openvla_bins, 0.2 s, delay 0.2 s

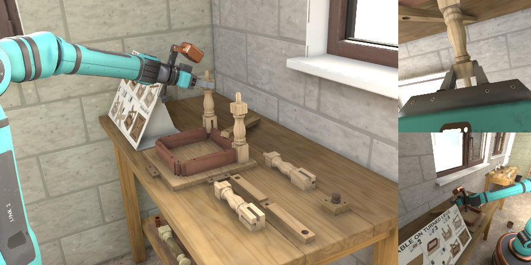R 28 -164 1298, 86 14 49, -42 -33 85, 37. Base. Camera 570, -7 -92 -39

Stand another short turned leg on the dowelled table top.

129 136 131 128 128 128 60 128 128 128
